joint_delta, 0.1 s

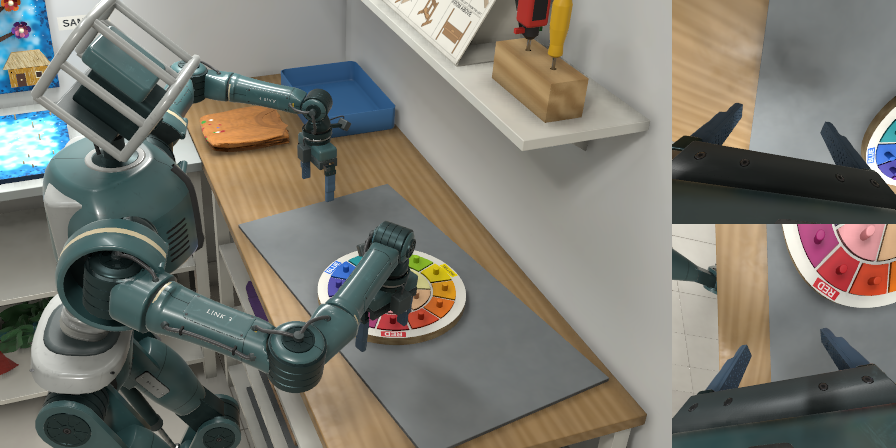R joints 79 28 -77 88 -96 95 -70, 491 -97 119, -4 6 -100, 77 63 1, 98. L joints 85 84 -91 101 -92 84 42, 394 469 99, 1 0 -100, 43 -90 0, 110. Torso joints 368. Base. Camera 322 -1344 1179, 5 83 -55, 100 -6 1

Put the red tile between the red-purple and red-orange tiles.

R512542496551490518509512 L500499500499500500500500 B500500500
